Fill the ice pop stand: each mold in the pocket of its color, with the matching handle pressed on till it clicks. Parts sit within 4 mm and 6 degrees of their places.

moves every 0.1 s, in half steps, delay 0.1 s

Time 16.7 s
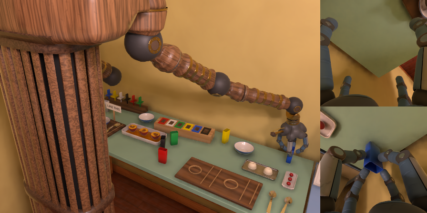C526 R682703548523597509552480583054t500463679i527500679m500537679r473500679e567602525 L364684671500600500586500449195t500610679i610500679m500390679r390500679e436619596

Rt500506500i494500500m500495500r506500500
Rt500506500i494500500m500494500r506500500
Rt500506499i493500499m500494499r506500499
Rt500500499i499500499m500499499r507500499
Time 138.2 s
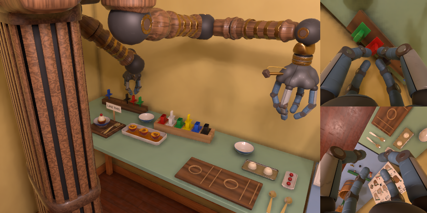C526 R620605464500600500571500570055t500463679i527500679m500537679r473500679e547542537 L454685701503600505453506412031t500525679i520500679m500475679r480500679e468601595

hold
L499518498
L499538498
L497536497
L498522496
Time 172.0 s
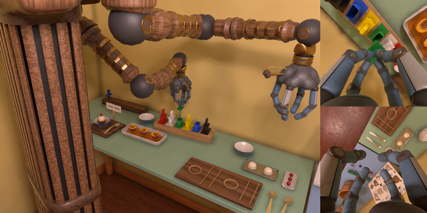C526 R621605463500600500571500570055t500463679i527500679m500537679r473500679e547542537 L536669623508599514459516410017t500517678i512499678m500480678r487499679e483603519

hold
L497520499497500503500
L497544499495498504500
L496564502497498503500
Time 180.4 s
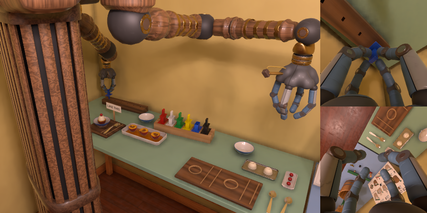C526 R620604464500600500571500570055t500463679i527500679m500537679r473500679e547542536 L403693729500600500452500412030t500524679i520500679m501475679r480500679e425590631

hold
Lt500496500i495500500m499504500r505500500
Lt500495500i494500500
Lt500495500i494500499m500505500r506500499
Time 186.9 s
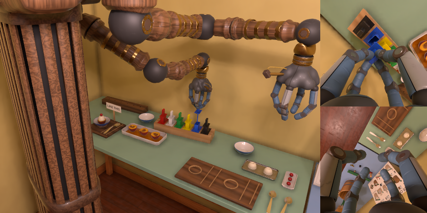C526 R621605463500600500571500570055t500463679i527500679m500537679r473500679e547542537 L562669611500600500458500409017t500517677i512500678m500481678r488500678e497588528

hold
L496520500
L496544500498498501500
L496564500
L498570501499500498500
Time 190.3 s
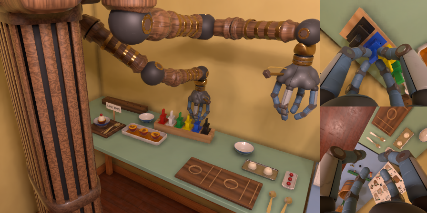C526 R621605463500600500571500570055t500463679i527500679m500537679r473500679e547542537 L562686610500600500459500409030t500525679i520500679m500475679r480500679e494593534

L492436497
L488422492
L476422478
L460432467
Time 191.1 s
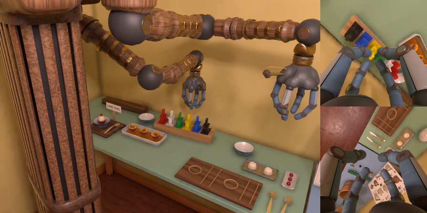C526 R621605463500600500571500570055t500463679i527500679m500537679r473500679e547542537 L550662599501600500459500409030t500525679i520500679m500475679r480500679e491591513

L485498489
hold
hold
hold
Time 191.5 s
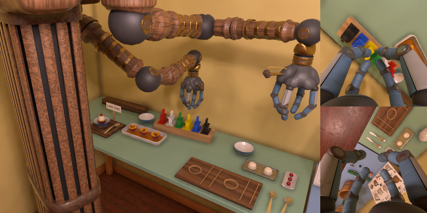C526 R621605464500600500571500570055t500463679i527500679m500537679r473500679e547542537 L549662598500600500459500409030t500525679i520500679m500475679r480500679e490592511

hold
hold
hold
L497498499
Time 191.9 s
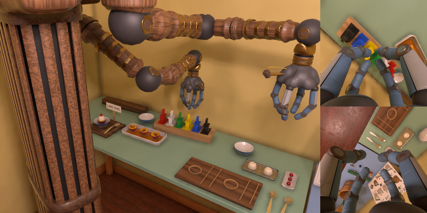C526 R621605463500600500571500570055t500463679i527500679m500537679r473500679e547542537 L549662598500600500459500409030t500525679i520500679m500475679r480500679e490592511

hold
hold
hold
hold
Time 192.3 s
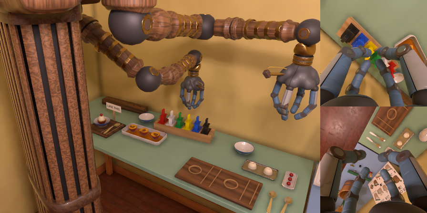C526 R621605463500600500571500570055t500463679i527500679m500537679r473500679e547542537 L549662598500600500459500409030t500525679i520500679m500475679r480500679e490592511

hold
hold
hold
hold
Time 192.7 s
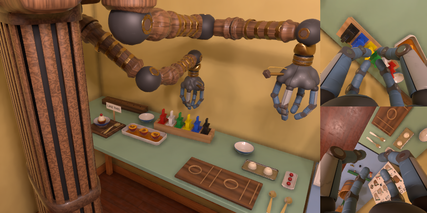C526 R621605463500600500571500570055t500463679i527500679m500537679r473500679e547542537 L549662598500600500459500409030t500525679i520500679m500475679r480500679e490592511

done
